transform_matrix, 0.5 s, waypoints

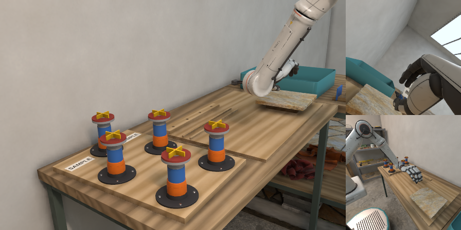R 554 -366 984, -9 -78 -62, -7 -62 78, 45, tips 21 33 177, 30 99 178, 6 100 178, -18 101 173, -39 103 155. Base. Camera 241 1080 1355, 47 -81 -34, -87 -49 -4
matrix: 0.993 -0.075 -0.088 0.554 -0.115 -0.617 -0.779 -0.366 0.004 0.784 -0.621 0.984; gripper: 0.045; thumb: 0.021 0.033 0.177; index: 0.030 0.099 0.178; middle: 0.006 0.100 0.178; ring: -0.018 0.101 0.173; little: -0.039 0.103 0.155
base: 0.000 0.000 0.000

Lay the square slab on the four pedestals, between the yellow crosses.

matrix: 0.993 -0.069 -0.095 0.554 -0.118 -0.555 -0.823 -0.367 0.004 0.829 -0.560 0.885; thumb: 0.021 0.034 0.177; index: 0.030 0.100 0.178; ring: -0.018 0.100 0.173
